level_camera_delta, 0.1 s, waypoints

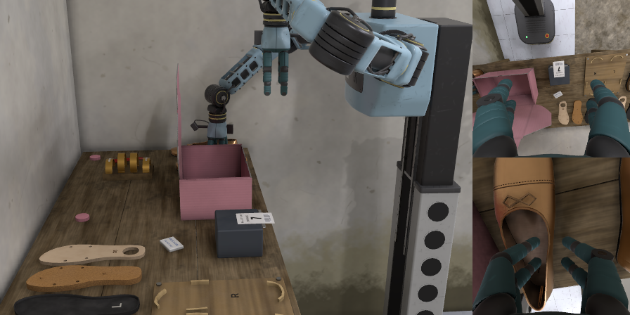R -63 641 1815, 0 100 0, 12 0 99, 32, tips 19 -24 131, 19 24 131, -19 24 131, -19 -24 131. L 90 274 1303, 0 100 0, -3 0 -100, 112, tips 19 66 131, 19 -66 131, -19 -66 131, -19 66 131. Base. Camera 677, 0 33 94, 100 0 0

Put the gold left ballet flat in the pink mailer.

R500503500500500500499t500500500i500500500m500500500r500500500 L500500499i500500500m500500500r500500500 B500500500
